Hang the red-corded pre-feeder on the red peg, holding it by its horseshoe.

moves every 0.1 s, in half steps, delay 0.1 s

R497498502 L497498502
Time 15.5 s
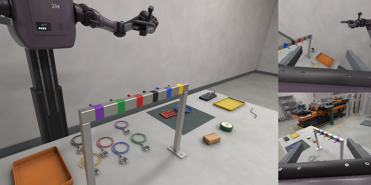C521 R404499365598517496495504400110e295536407 L494499458459514410409485539110e461500573

hold
Le506508494
R497500499
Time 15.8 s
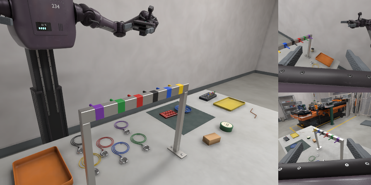C521 R404499365598517496495504400110e295536406 L494499458459514410409485539110e461501572

L497500499500500500460e504516491
L493518488502498499460
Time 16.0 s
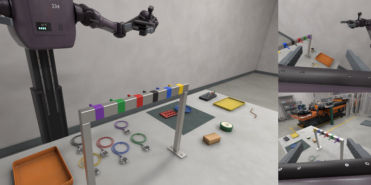C521 R404499365598517496495504400110e295536406 L494499458459514410409485539110e461502572

L488538475502498499460
L480560458506494499464
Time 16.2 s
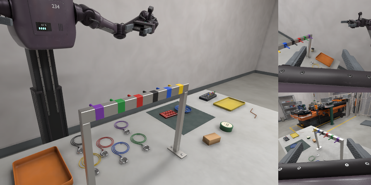C521 R404499365598517496495504400110e295536406 L493501457459514410409485539082e461504571

L474574443513488499500
L471582438520482498500
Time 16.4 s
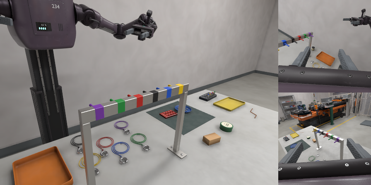C521 R404499365598517496495503400110e295536406 L491510451462518409408484536070e462504570

L470584436521476497500
L470582436524474498500e517498485
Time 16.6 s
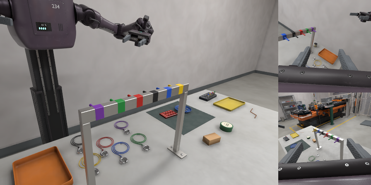C521 R404499365598517496495504400110e295536406 L488519444468525408406482528056e463504570

L471580438526474497500e526502473
L474580439526474497500e525530460
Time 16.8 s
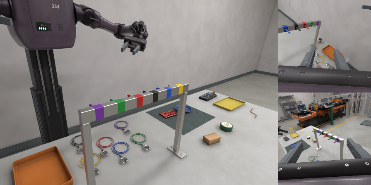C521 R404499365598517496495504400110e295535406 L485528437477534409403480517046e465504567

L473582437524474498500
L472582435524476498500
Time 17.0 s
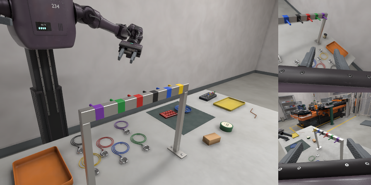C521 R404499365598517496495504400110e295536406 L483537430486542410402480506046e467511562

L471580438526476497500
L471580438526476497500
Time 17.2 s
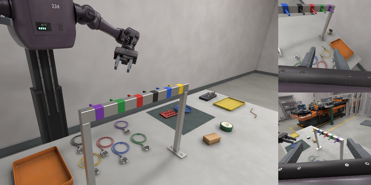C521 R404499365598517496495504400110e295536406 L480546422494550414402480495046e468520553

L471582438524476498500
L472582440524476498500
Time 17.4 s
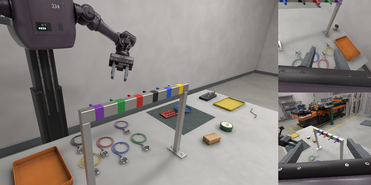C521 R404499365598517496495504400110e295536406 L477555415502558419403482485046e468528544

L473582442526478497500
L476582442526478497500
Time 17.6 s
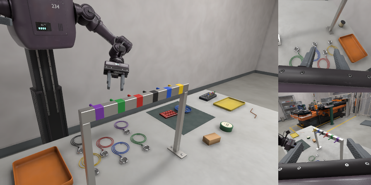C521 R404499364598517496495504400110e295536406 L474565408509565425404485475046e467534533

L477582444524476498500
L479584448523476496500
